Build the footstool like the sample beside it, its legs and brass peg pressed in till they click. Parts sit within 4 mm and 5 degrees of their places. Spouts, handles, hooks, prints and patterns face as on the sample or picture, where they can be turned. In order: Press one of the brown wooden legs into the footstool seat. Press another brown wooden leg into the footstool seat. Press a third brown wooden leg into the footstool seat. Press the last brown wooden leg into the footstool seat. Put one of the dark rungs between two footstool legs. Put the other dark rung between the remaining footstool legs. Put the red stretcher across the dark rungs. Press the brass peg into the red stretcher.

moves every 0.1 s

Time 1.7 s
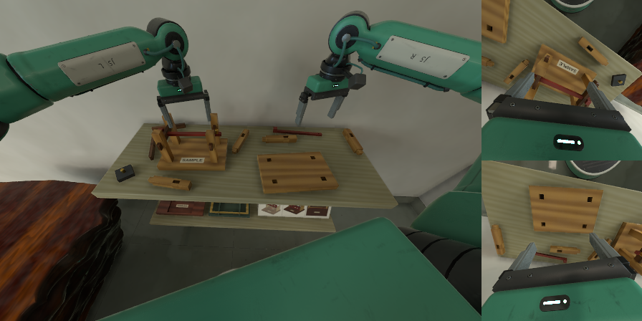C547 R559572361500600501404500470110e635533311 L459575361500600501404500470110e389531299

R499499499 L499499499
B501496498
B503485493
B506470487
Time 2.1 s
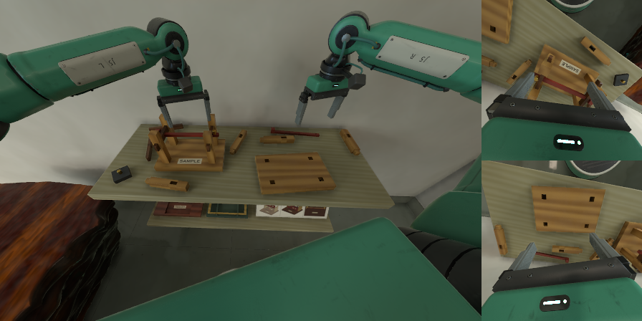C547 R559572362501600501404501470110e636533312 L459575361501600501404501470110e389532299

B508457482
B510447478
B511443476
L500499498 B510443475
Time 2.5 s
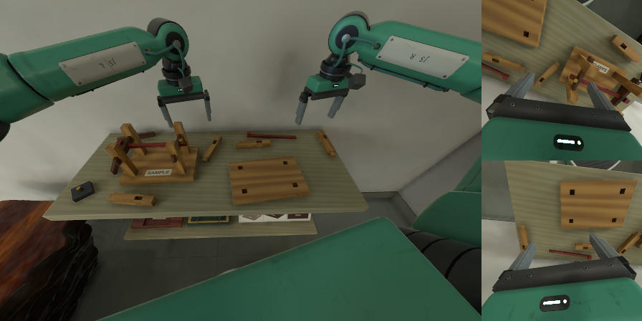C547 R559573361500600500404500470110e631533310 L459575361500600500404500470110e385531297

B509448477
B508455481
B506468486
B503482492
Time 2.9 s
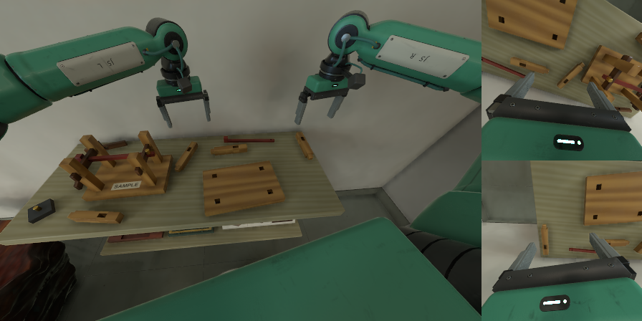C547 R558573361500600500404500470110e634532310 L458575360500600500404500470110e387531298

hold
hold
hold
hold
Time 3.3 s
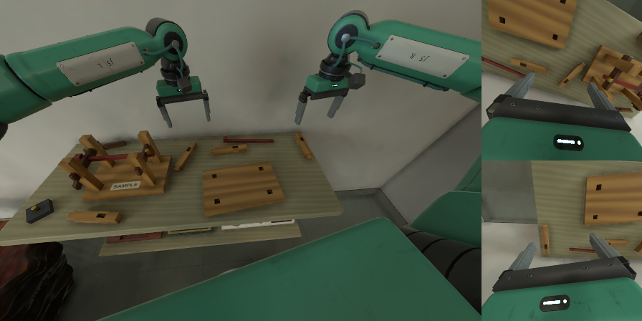C547 R558572361501600501405501470110e636532312 L458575361501600501404501470110e389532299

R504501500
hold
hold
hold
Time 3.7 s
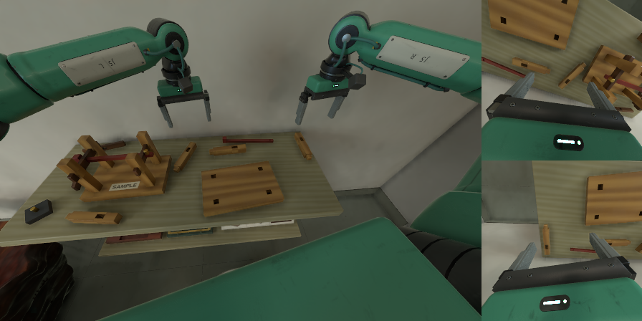C547 R559572361500600500404500470110e635533311 L458575361500600501404500470110e389532299

hold
hold
R502505502499501500460 L498501496500496500460
R505512507496502499460 L495503491499490500460
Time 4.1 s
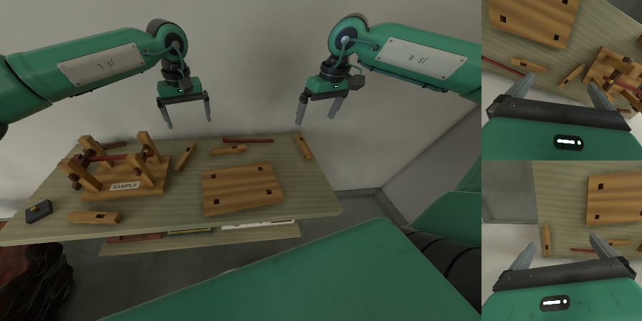C547 R559574362500600499404500471110e635533311 L458575360500600500406500466100e388532299

R508522513493503498460 L492505485498482499460
R512531519491504497500 L490507480497475498460
R515538525489505497500 L487510476496469497477
R517542528487506496460e483504521 L487511473496466497500
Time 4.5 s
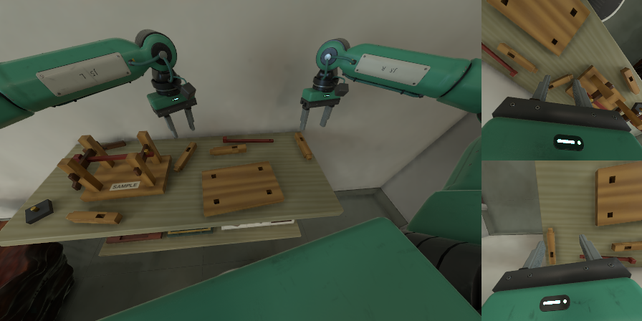C547 R565588372504599483403500478068e632535316 L454579352504600496426501433047e381533295

R518545528487507496477e479504524 L487511473496465496500
R518545528487507497500 L486510473497464496500
R517544527488506498500 L486510473498464496500e473504477
R515542526489505498500 L487510474498465495500e473504475
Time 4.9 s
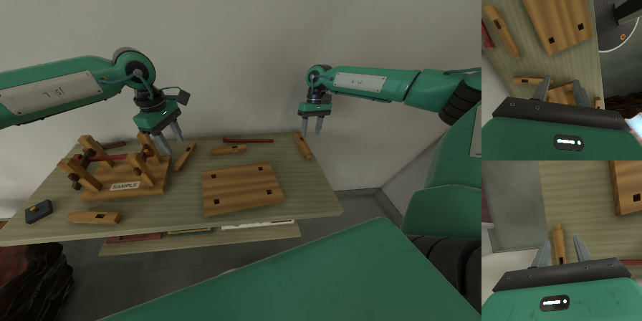C547 R573608384505593463401500487047e623539326 L448584341512599497470501405047e370535286

R512538520491504498500 L487510475499465495500e473505473
R508533514494503499500 L486511476499465495500e475504472
R505522507497502499500 L487509479500469495500
R502512502 L488507484500474496500
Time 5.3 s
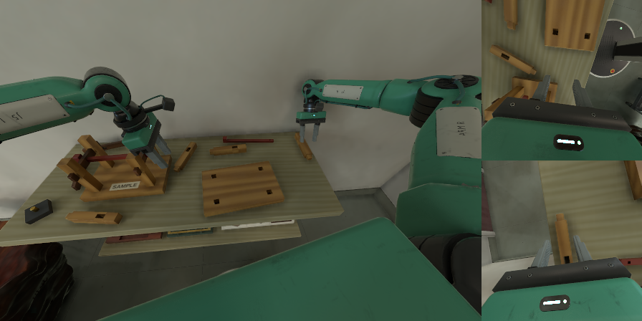C547 R576620389505589455400501491047e615545334 L443589332520598505518501402047e359536273

R500505500 L490506488500481498500
L493504492500488498500
L496501496500494499500
L498500498500498500500
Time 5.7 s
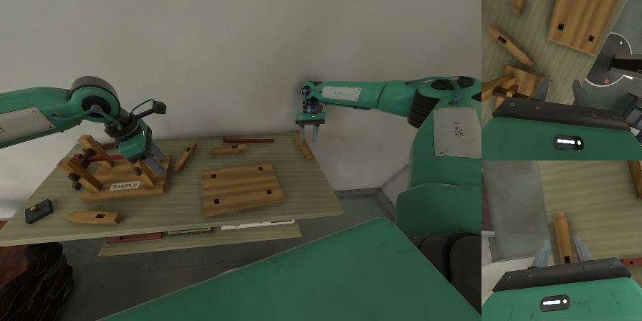C547 R576622390505589455400501491047e615546335 L440590329521597508533500406047e355538268

hold
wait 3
R499497498 L500499498
hold
hold
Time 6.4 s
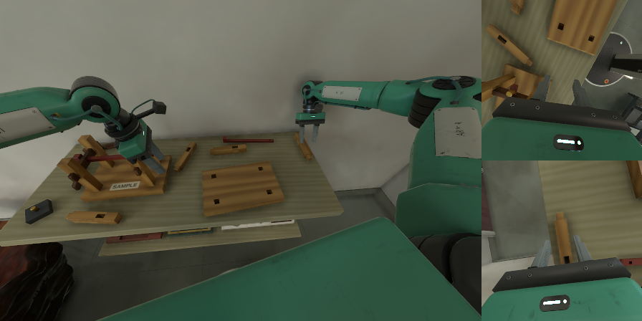C547 R576621390505589455400501491047e615545334 L440590329521597508533500406047e355537268

L499499499
R500499498
hold
R499502498
R499506497
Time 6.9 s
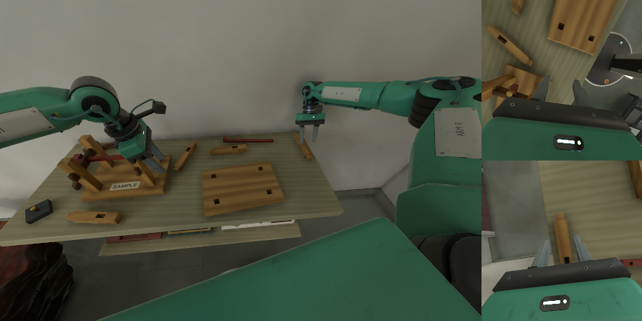C547 R576622389505589455400501491047e615546334 L440590329521597508533500406047e355538268

R498512497
R499516497500500501500
R499517498
R500516498
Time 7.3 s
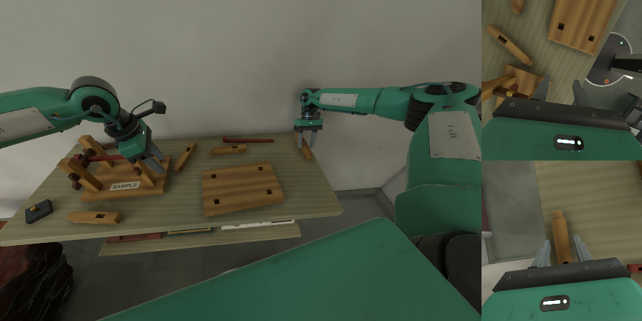C547 R576629389504589455400500491047e615548335 L440590329521597508533500406047e355538268

R499511499500500500500
R499506499
R499502499
hold
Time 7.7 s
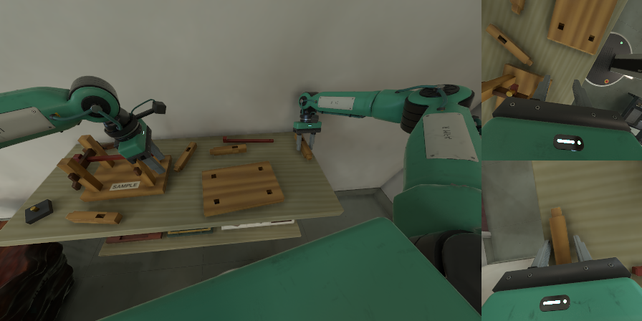C547 R576632389504589455400500491047e614550336 L440590329521597508533500406047e355538268

hold
R500498499500500500460
R500498499500500500460
R500499499500500500460
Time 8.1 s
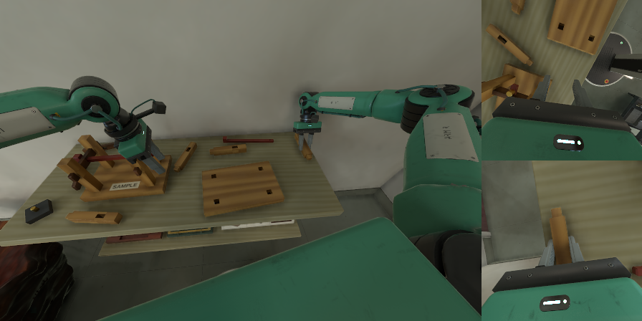C547 R576632389504589455400500491028e614550335 L440590329521597508533500406047e355538268

hold
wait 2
R499493499 L497499497500495499500
R499487499 L493500494501490499500
R497480496502504500500e504489496 L488503491502484498500
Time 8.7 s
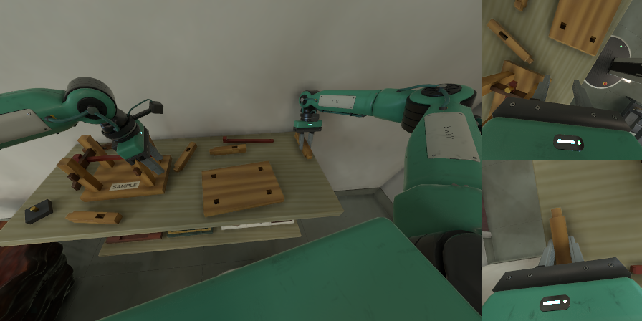C547 R575630388504589455400500491028e614549335 L439590328521597510540501408047e354538266

R494475493505509500500 L484506488502478497500
R489476490509516500500 L480509487502471497500
R485481487512523499500 L477511486503467497500
R482485484513527498500 L476512485504465497500e486504468
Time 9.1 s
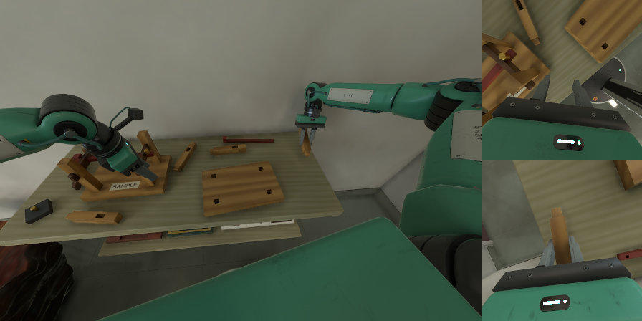C547 R572621385496594466401500513028e623544328 L431594324519596521573501431047e347540254

R481487483514530496500 L475512485504465497500
R481489483515531494500 L475511485504465498500
R482489483514531493500 L474512485504464499500
R484489482513531491500e505490492 L473511487505464499500
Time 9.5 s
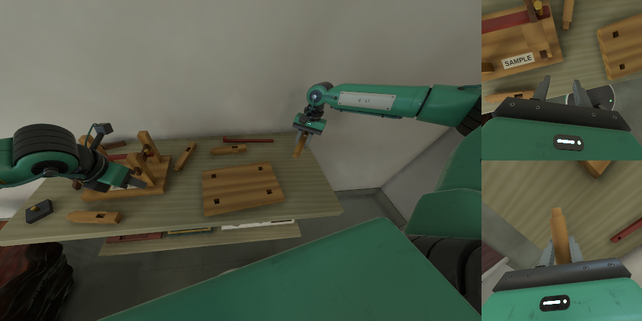C547 R564617379494599490417500555028e631542319 L420599318508593535597501477047e342543242

R485489481512532489500 L471511488505465500500
R485488481510532488500e493492506 L470511490505465501500
R486488480508531487500e487495513 L469511492505464501500
R487488480507531485500 L468511493504464502500
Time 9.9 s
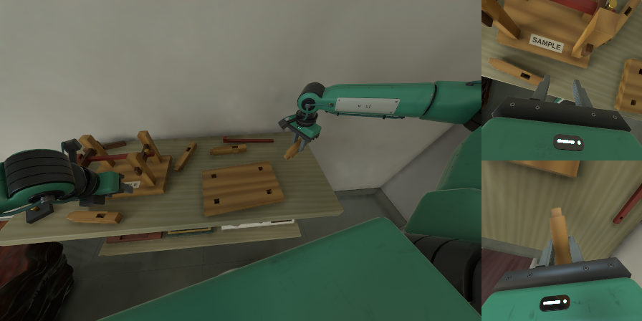C547 R557612371511599506450500587028e630539321 L408604314488590541596500529047e341547236

R487488479506532484500 L467510493504464503500
R487487478504532484500 L467510493504465503500e501503504
R487487476502532484500 L468510492504465504500e501502507
R487487475500532483500 L468509492503465505500e502504511
